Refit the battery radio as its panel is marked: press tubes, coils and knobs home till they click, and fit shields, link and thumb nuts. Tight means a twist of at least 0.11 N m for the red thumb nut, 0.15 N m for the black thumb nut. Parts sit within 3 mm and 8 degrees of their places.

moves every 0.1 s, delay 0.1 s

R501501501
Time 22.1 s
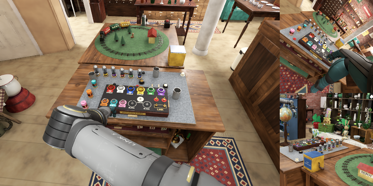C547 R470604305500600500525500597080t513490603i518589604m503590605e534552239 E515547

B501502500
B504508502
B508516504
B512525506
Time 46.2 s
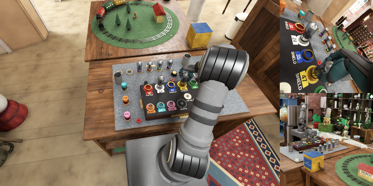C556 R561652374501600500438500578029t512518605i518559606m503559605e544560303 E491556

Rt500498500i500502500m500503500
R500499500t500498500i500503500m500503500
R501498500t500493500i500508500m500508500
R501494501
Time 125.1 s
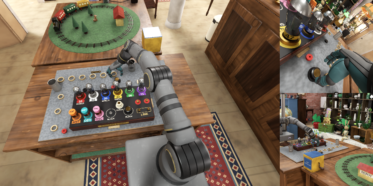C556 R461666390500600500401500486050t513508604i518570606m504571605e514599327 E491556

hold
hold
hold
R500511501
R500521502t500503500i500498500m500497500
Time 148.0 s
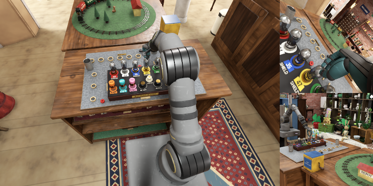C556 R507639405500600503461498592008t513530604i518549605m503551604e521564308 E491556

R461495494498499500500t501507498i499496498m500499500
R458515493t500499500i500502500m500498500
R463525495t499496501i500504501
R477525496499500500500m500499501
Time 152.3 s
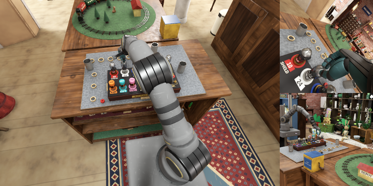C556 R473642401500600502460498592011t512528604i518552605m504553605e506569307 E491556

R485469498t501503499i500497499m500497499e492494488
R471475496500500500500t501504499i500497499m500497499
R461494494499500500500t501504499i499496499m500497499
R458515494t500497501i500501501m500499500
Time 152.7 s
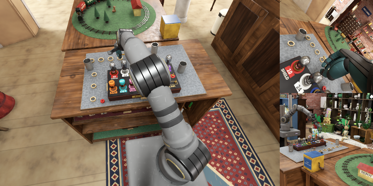C556 R466634399500600501460499592003t513533603i518548604m503550604e502569304 E491556

R464525495t501505498i500497499m500498499
R477525497499500500500t499496502i500502501m500500501
R489521498t500505499i500497499m500498500
R497517499t501513495i499492497m500496498
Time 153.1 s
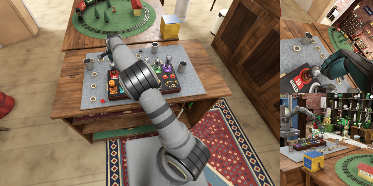C556 R456642398500600500460500592003t513532603i518548604m503549605e497574305 E491556

R500515500t500496501i500502501m500501500
R501517500
R502522499t500489503
R502526498t500489503
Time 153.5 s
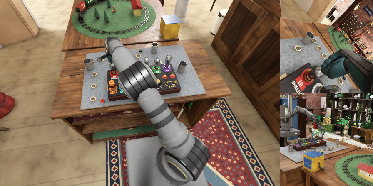C556 R455644399499600501460499592000t513537601i518549605m503550605e496575306 E491556

R502528498t500487504i500501500
R502528499t500485505
R499503503499500500500t500486505i500499500m500501501
Rt501496502i500495498m500498499
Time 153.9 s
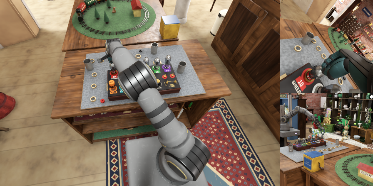C556 R455644399499600502460498592000t513537601i518550605m503551605e496575307 E491556

Rt501503500i500491497m500496499
R501505500500500500500t502509497i499491496m500495498
R501505500
Rt500492503i500506502m500503502
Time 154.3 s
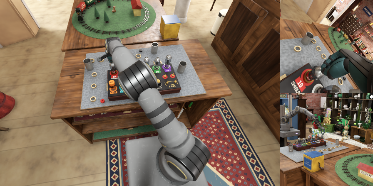C556 R455643398499600502460498592000t513537602i517544603m503546603e497575305 E491556

Rt500489503m500504502
R501504499t500486504i501507502m500506502
R502494489499496500500t500484503
R503483478500493500500t500492502i500501500m500499500
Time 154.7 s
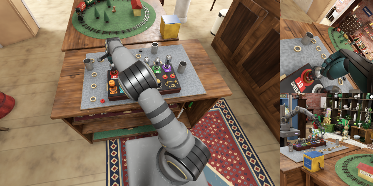C556 R455644397499600501460498592013t513525605i518551605m503552606e497574305 E491556

R505483463500489500500t500500501i500499500m500498500
R506496451500488499500t500505500
R506511444499488499500t500505499
R506519443499488499500t500504499
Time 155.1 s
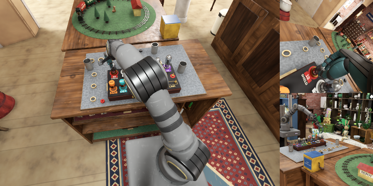C556 R457640384499600502449498586011t513526605i518550605m503550606e503563297 E491556

R505522447499488499500
R505523454499489499500
R504523468
R503523483499496500500
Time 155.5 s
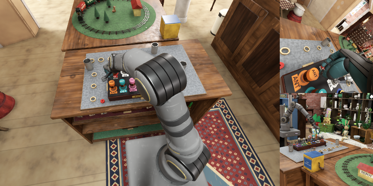C556 R458647368500600501439499579009t513528605i518550605m503550606e509558293 E491556

R502522494
R501520498
R501522499
R502525500
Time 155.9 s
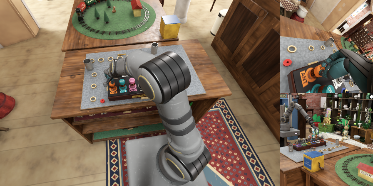C556 R458650367499600502438498578009t513529604i518551605m503550605e510558295 E491556

hold
Ri500499500m500501500
hold
hold
R501513500499500499500
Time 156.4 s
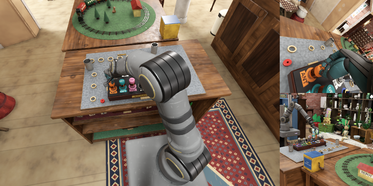C556 R458650368499600502438498578009t513529604i518551605m503550605e510558296 E491556

R499503502500500500500t500499501m500501500
hold
hold
Rt500499500i500501500
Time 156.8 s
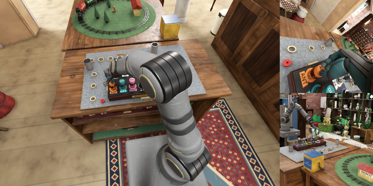C556 R458649367499600501438498578010t513528605i518550605m503551605e511558294 E491556

hold
R503503502t499500500i500500499m500499500
R517496504499500500500t500501500i500499500
R533490506499500499500
R542490507
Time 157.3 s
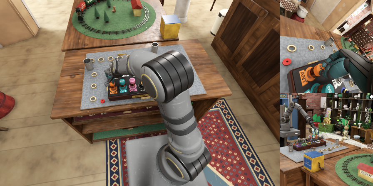C556 R462648367499600501437499578009t513529605i518550605m503550605e514557294 E491556

R540498506499500499500
R527510504
R514518502
R506520500
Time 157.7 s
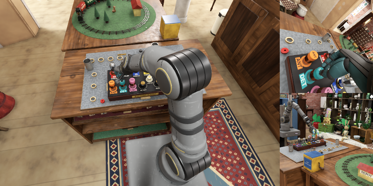C556 R472649369500600500437500578008t513529605i518550605m503550605e519556295 E491556

R503519500
R502521499i500501500
R502522500
hold
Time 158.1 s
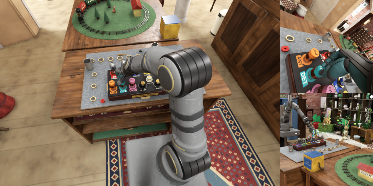C556 R472650370499600501438498578008t513529604i518551605m503550605e520556298 E491556

R501522500t499499500
hold
Rt499498501i499499500
Rt500502500i499498500m500499500
Rt500510497i499493498m500497499
R501517500t502517494i499489496m500494498
R501507500500500499500t502518493i499488495
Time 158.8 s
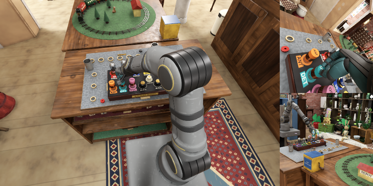C556 R472650370499600501437498578007t513530604i518551605m503548604e520556298 E491556

R511497501t501511496i500490497m500498499
R529488502t500498501i500498500m500503501
R541486505t499490504i500505502m500505502
R543493506499501499500t499489504i500504502m500505502
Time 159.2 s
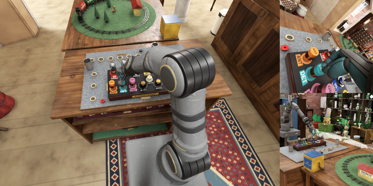C556 R477648369499600501438499578000t513538601i518547604m503546604e524554294 E491556

R533505505m500503501
R520516503t500496501
R509520501
R504520500
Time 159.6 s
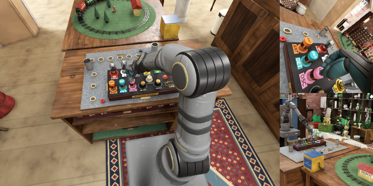C556 R487649371500600500438500578009t512529605i518551606m503550605e528554296 E491556

R502518499
R502521499i500500499
R502522499
hold
